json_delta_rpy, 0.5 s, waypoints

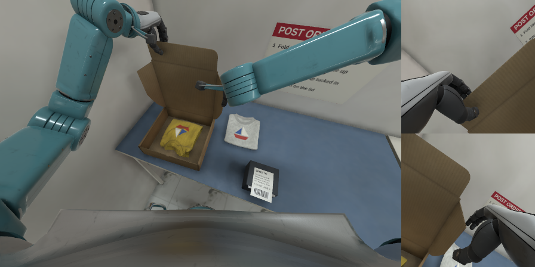R 503 -93 294, 30 6 -95, 88 -41 25, 61, tips 15 9 124, 21 85 125, 4 85 125. L 629 142 401, 40 -11 -91, -88 24 -42, 24, tips 16 -27 124, 21 -66 125, 4 -68 125. Base. Camera 117 1 619, 56 1 -83, 1 -100 0

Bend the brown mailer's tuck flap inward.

{"right": {"position": {"x": 0.1, "y": 0.0, "z": 0.0}, "thumb": {"thumb_x": 0.1, "thumb_y": 0.1, "thumb_z": 0.0}, "index": {"index_x": 0.3, "index_y": 0.6, "index_z": -0.1}, "middle": {"middle_x": 0.0, "middle_y": -0.2, "middle_z": 0.0}}, "left": {"position": {"x": -19.6, "y": -61.7, "z": 1.8}, "rotation": {"roll": -0.3, "pitch": 0.0, "yaw": -1.9}, "grip": 0.31, "thumb": {"thumb_x": -0.1, "thumb_y": 3.2, "thumb_z": 0.8}, "index": {"index_x": 0.0, "index_y": -3.6, "index_z": 0.7}, "middle": {"middle_x": 0.0, "middle_y": -0.7, "middle_z": 0.1}}, "base": {"forward": 0.0, "left": 0.1, "turn_left": 0.0}}
